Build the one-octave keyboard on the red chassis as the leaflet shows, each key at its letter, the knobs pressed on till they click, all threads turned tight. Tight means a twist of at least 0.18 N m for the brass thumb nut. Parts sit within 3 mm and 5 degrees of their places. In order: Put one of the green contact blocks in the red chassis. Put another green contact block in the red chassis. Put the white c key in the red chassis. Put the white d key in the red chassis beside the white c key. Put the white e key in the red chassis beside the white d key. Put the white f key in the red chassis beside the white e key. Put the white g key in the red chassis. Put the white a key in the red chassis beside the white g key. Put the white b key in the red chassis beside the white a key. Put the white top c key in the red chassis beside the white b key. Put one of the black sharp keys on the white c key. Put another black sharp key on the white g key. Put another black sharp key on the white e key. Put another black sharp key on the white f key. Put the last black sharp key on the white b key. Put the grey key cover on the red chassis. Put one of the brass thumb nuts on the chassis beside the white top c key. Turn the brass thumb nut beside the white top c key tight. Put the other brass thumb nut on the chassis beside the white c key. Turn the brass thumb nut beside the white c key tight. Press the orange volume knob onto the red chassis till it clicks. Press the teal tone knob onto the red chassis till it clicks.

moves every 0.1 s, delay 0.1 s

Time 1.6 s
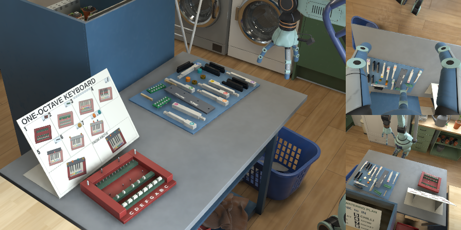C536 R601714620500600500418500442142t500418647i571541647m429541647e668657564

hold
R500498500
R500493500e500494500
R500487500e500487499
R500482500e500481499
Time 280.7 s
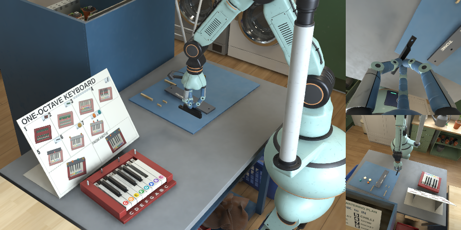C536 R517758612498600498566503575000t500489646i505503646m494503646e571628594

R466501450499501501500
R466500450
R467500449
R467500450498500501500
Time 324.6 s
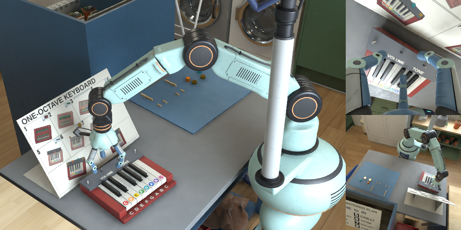C536 R446765543499600500562500579063t500456646i533519646m468518646e522658550

R525495547500484499500t500512500m504498500
R528499553500482499500t500511500i496498500m504498500
R529500555500481499500t500507500i496498500m504498500
R529500555500481499500t500502500i495497499m506497499
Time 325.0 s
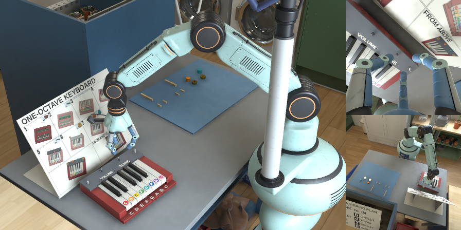C536 R458764564500600500539500592046t500469646i526515646m473515646e528649562

R529500555501481500500i499500500m501500500
R529500555501481500500t500504499i496498499m504498499
R529500555500481499500t500501500i500500501m500500501
R528500554500481499500t500503499i496497499m504497499
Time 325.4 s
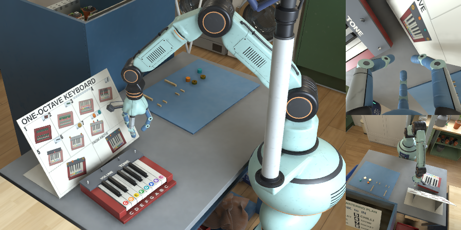C536 R470764588500600499512501599039t500471646i523513646m477513646e535644573

R529500555501481499500t500500501i501501501m499501501
R529500555501481500500t500501500
R529500555500481500500t500500501
R529500556500481499500
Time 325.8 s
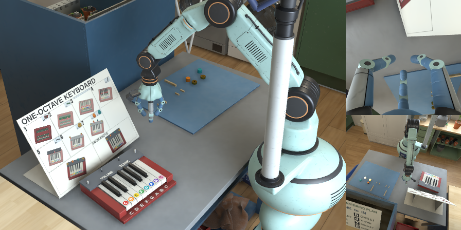C536 R483764612500600499483501599039t500472646i523514647m477514647e542642585

R529500555501481499500i501500500m499500500
R528500554501481500500
R528500554501481500500
R529500555500481499500
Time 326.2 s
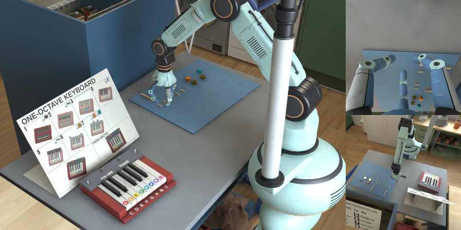C536 R496764636500600499456500590040t500472647i524514647m476514647e548643596

R530500555500481499500
R529500554501481500500
R529500555501481500500
R529500556501481500500
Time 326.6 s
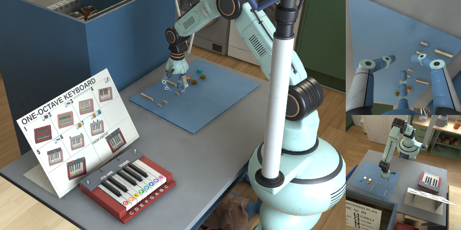C536 R508764660500600499432501574040t500472647i524514647m476514647e554648608

R529500555500481499500
R529500555500481499500
R529501555501481500500
R529502556501481500500
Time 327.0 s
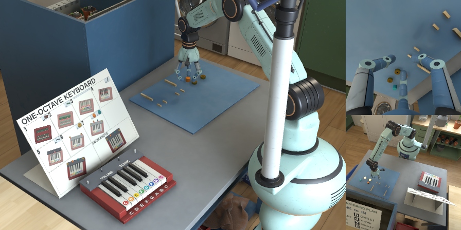C536 R521764684500600499414501551040t500472647i524514647m476514647e560656621

R529504554501481500500
R527513552501482500500
R525523548501484500500
R519530537500487500500
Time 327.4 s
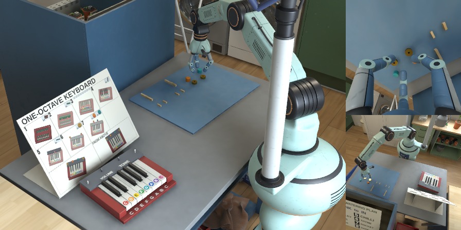C536 R533769706500600499404501527040t500472647i524514647m476514647e566674633

R512533524501491500500
R505525512
R501515504501499500500
R500506500
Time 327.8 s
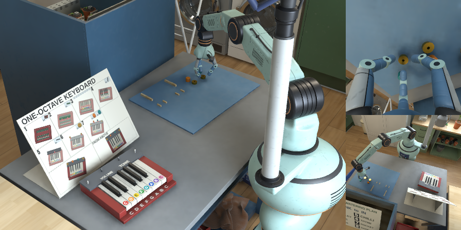C536 R537780713500600499402501519040t500472647i524514647m476514647e567687638

R499502500
hold
hold
R500502499
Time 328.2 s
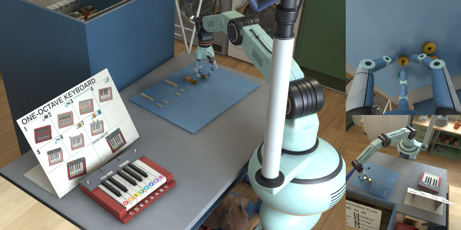C536 R537780713500600499402500519040t500472647i524514647m476514647e567687638

R501504498
R501505498500501499500
R500505500
R499505500
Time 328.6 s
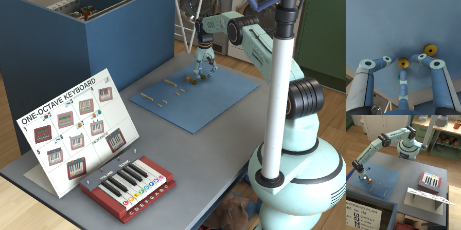C536 R537782713501600499402501520040t500472647i524514647m476514647e567688638

R500505500
hold
hold
Rt500506500i495497500m505497500
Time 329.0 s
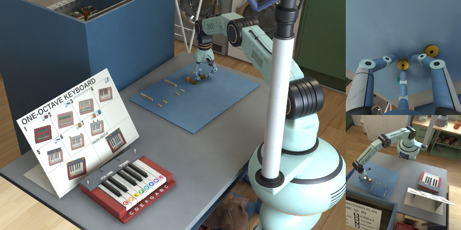C536 R537784713501600499402501520040t500472647i524514647m476514647e567688638

hold
Rt500506500i495497500m505497500
Rt500506500i495497500m505497500
Rt500505500i495497500m505497500
